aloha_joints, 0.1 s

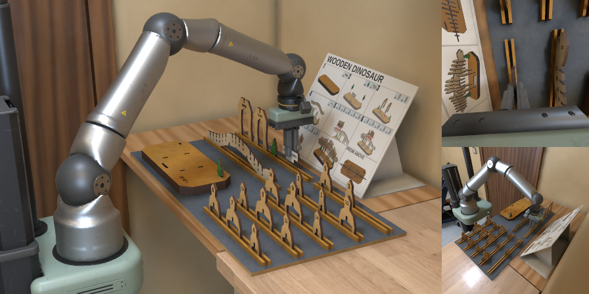R joints -30 41 -27 80 19 64 91, 626 139 66, 0 0 -100, -100 0 0, 5. Torso joints 514. Base. Camera -283 -1441 750, 38 86 -34, 91 -42 -3
[-0.529, 0.720, -0.472, 1.392, 0.340, 1.109, 1.580, 0.05, 0.514, 0.000, 0.000, 0.000]

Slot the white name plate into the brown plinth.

[-0.568, 0.639, -0.488, 1.459, 0.314, 1.121, 1.598, 0.00, 0.514, 0.000, 0.000, 0.000]
